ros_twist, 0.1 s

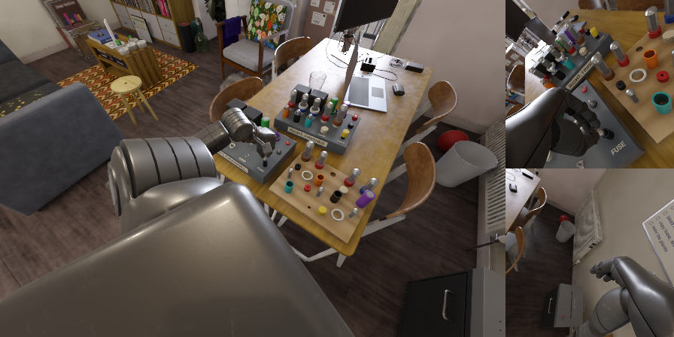R 553 -228 1336, 0 0 -100, 100 0 0, 96, tips 15 -12 123, 21 106 124, 4 106 125, -13 107 122, -28 104 102. L 320 440 878, 0 0 -100, -98 -17 0, 0, tips 15 -38 124, 24 -54 125, 7 -53 125, -10 -43 56, -22 -42 51. Base. Head 58 54. Camera 31 62 1452, 31 49 -81, 85 -53 0

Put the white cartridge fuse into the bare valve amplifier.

right_twist: {linear: {x: 0.000, y: 0.000, z: 0.000}, angular: {x: 0.00, y: 0.00, z: 0.00}}
right_gripper: {position: 0.096}
right_thumb: {thumb_x: 0.000, thumb_y: 0.000, thumb_z: 0.000}
right_index: {index_x: 0.000, index_y: 0.000, index_z: 0.000}
right_middle: {middle_x: 0.000, middle_y: 0.000, middle_z: 0.000}
right_ring: {ring_x: 0.000, ring_y: 0.000, ring_z: 0.000}
right_little: {little_x: 0.000, little_y: 0.000, little_z: 0.000}
left_twist: {linear: {x: 0.001, y: -0.008, z: -0.002}, angular: {x: 0.00, y: 0.00, z: 0.00}}
left_gripper: {position: 0.000}
left_thumb: {thumb_x: 0.000, thumb_y: 0.000, thumb_z: 0.000}
left_index: {index_x: 0.000, index_y: 0.000, index_z: 0.000}
left_middle: {middle_x: 0.000, middle_y: 0.000, middle_z: 0.000}
left_ring: {ring_x: 0.000, ring_y: 0.000, ring_z: 0.000}
left_little: {little_x: 0.000, little_y: 0.000, little_z: 0.000}
cmd_vel: {linear: {x: 0.000, y: 0.000}, angular: {z: 0.00}}
head: {pan: 0.00, tilt: 0.00}
